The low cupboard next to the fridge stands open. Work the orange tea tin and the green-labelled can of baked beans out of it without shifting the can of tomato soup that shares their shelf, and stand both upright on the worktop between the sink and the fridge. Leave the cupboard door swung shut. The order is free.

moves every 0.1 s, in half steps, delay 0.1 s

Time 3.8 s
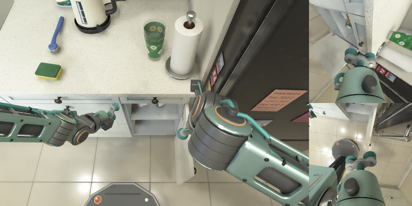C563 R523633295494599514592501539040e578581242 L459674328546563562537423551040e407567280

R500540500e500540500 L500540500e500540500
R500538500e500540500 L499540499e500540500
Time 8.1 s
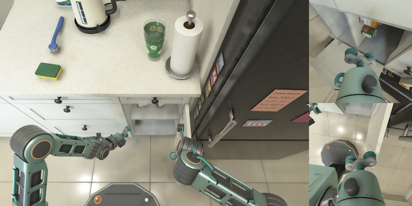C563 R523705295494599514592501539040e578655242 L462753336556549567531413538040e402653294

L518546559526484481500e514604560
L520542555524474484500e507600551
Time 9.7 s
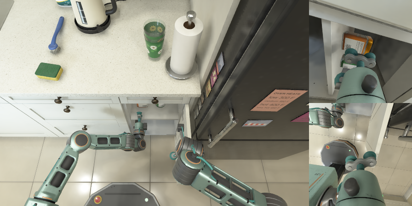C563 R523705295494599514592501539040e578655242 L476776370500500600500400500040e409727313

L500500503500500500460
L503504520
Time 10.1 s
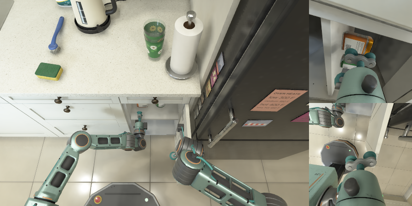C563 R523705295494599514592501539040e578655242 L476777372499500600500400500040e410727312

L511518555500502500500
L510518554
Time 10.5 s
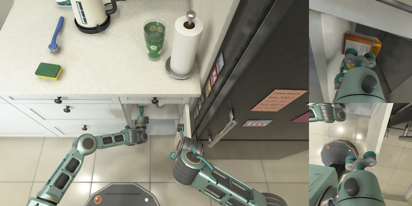C563 R523705295494599514592501539040e578655242 L479780383500500600500400500000e416730310

L503502525500502500500
L502500518
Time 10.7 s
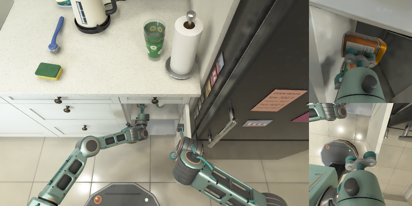C563 R523705295494599514592501539040e578655242 L480781388501500600500400500000e419732308

L500500514
L499500507
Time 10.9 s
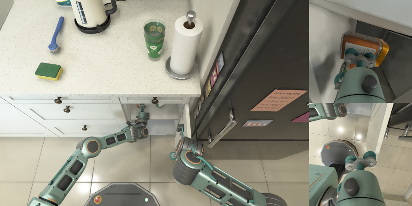C563 R523705295494599514592501539040e578655242 L480781390501500600500400500000e420733308

hold
hold
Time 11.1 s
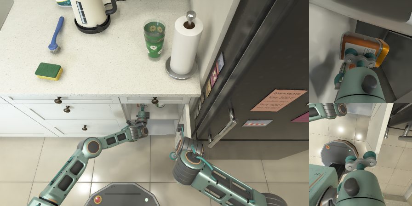C563 R523705295494599514592501539040e578655242 L480781391502500600500400500000e420733307

L501486484499502501500
L503470465499508501500
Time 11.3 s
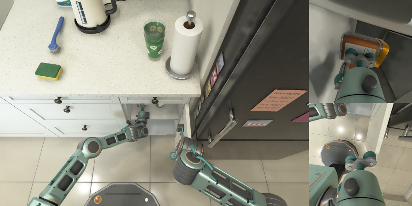C563 R523705295494599514592501539040e578655242 L480781391502500600500400500000e420733307

L510468438500520500500
L514476416501530499500
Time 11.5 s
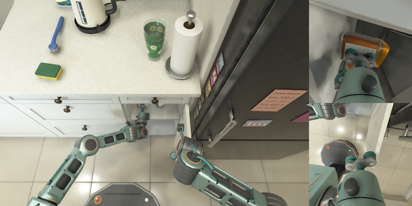C563 R523705295494599514592501539040e578655242 L480778387505501600501400501000e417729310

L513482402500534500500
L510480396500532500500
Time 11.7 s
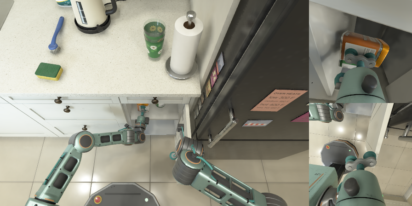C563 R523705295494599514592501539040e578655242 L482776378516500599500400500000e413721312

L502474394500524500500
L495466395501516499500
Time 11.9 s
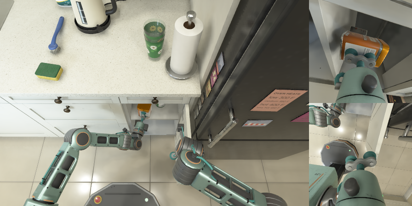C563 R523705295494599514592501539040e578655242 L483774367528501596501400501000e412713313

L488462400501510499500
L485456400500506500500
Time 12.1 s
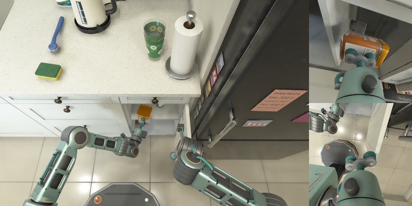C563 R523705295494599514592501539040e578655242 L482771355535501594501400501000e412706313

L485444406501504499500
L487434413501504499500
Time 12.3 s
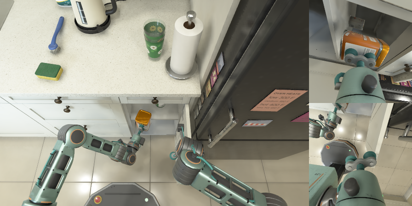C563 R523705295494599514592501539040e578655242 L480767344537502593501400501000e409702313

L488422428e458482507
L490410441503502500500e444492510
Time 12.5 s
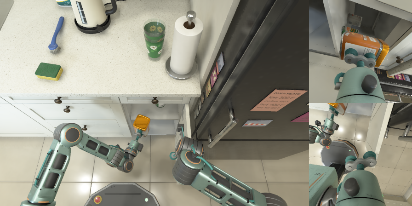C563 R523705295494599514592501539040e578655242 L479760334539501592500400501000e406699314

L493398458e439494509
L496392472501502499500e435502507
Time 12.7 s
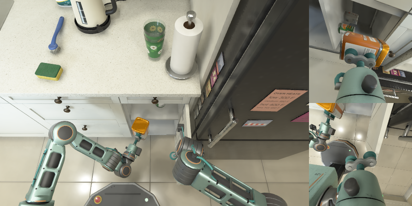C563 R523705295494599514592501539040e578655242 L478750328539501592501400501000e400698315

L498390484e435516507
L498388496e444530504
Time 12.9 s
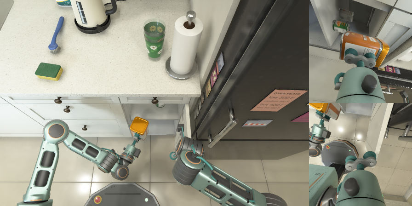C563 R523705295494599514592501539040e578655242 L477739325540502592501400501000e392699316

L500388500e455544504
Re499498499 L501388501e473552502
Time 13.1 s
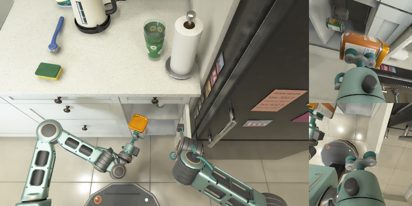C563 R523705295494599514592501539040e578655242 L477727324540502592501400502000e385704317

L500388500504500498500e494554500
L501388499e514556502
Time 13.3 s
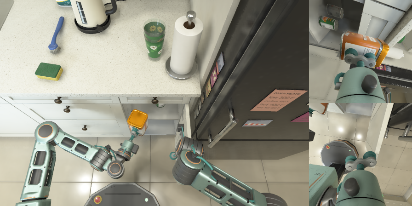C563 R523705295494599514592501539040e578655242 L477715324540502592501400502000e382711317

L501388499e534548499
L503386500503500500500
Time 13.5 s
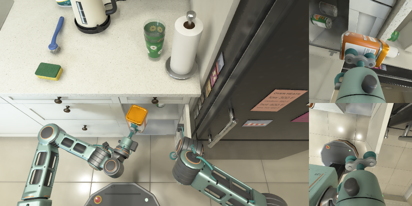C563 R523705295494599514592501539040e577655242 L477703324540501592501400501000e383718317

L501388501
L500390500
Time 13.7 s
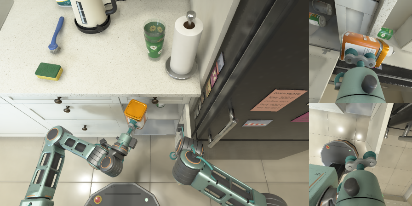C563 R523705295494599514592501539040e577655242 L477691324540501591501400501000e389724316

L500390503
L499390510503496500500
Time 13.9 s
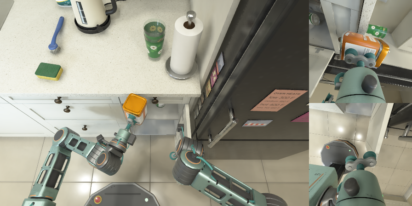C563 R523705295494599514592501539040e577655242 L477679325541502591501400501000e397725315

L494400533501488499500
L489420558501482499500
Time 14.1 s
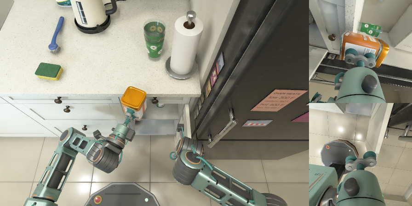C563 R523705295494599514592500539040e577655242 L477667326540502592501400501000e404722315

L482452582503474500500
L481480598503468500500
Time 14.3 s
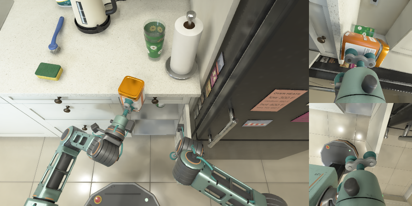C563 R523705295494599514592500539040e577655242 L476658332534502594501400502000e407716315

L479498607501464499500
L479510607501464499500
